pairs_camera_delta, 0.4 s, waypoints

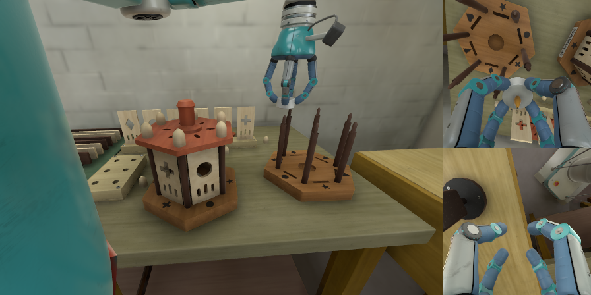R 429 58 -99, 1 91 41, -58 -33 75, 39, tips 0 -26 123, 26 0 123, 0 26 123, -26 0 123. L 143 -109 380, 2 90 43, -45 39 -80, 32, tips 0 22 123, 21 0 123, 0 -23 123, -24 0 123. Base. Head 52 24. Camera 253, -2 -91 -42

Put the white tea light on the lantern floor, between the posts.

R: position x=+0 y=+0 z=+0 grip=-1 thumb thumb_x=+0 thumb_y=+0 thumb_z=+0 index index_x=-1 index_y=+0 index_z=+0 middle middle_x=+0 middle_y=+0 middle_z=+0 ring ring_x=+0 ring_y=+0 ring_z=+0 | L: position x=+64 y=+57 z=+1 rotation rx=+0.2 ry=+13.7 rz=+6.4 grip=-15 thumb thumb_x=+0 thumb_y=-9 thumb_z=-4 index index_x=-15 index_y=+0 index_z=-6 middle middle_x=+0 middle_y=+15 middle_z=-6 ring ring_x=+16 ring_y=+0 ring_z=-6 | base forward=+0 left=+0 turn_left=+0.0
